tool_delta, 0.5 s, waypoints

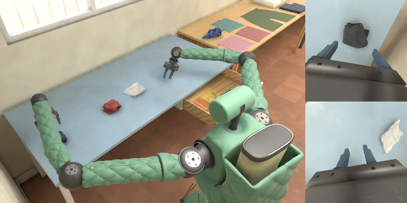R 105 1132 1582, -33 92 -23, -88 -39 -28, 42. L -627 1090 1016, 0 100 1, -73 1 -68, 105. Base. Camera 2031, -1 66 75, 100 1 0

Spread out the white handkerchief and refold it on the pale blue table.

R453630619468504468500 L500500500 B500500500
